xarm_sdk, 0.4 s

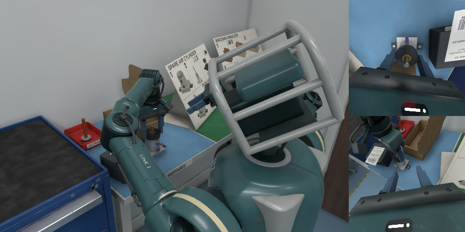R 415 -213 1027, 63 47 -61, 60 -80 -1, 49. L 498 -95 938, 0 0 -100, 26 97 0, 57. Base. Camera -176 521 1493, 60 -65 -47, -73 -68 1
right.set_servo_cartesian([415.5, -212.8, 1027.4, -179.2, -52.0, 36.0])
right.set_gripper_position(380)
left.set_servo_cartesian([497.6, -94.7, 938.1, -179.7, 0.1, 164.9])
left.set_gripper_position(439)
base.move(0.0, 0.0, 0.0)

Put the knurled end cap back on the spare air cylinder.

right.set_servo_cartesian([415.7, -212.9, 1026.9, -179.2, -52.1, 36.0])
left.set_servo_cartesian([498.5, -95.2, 935.1, -179.8, -0.2, 114.4])
left.set_gripper_position(362)
base.move(0.0, -0.2, 0.0)
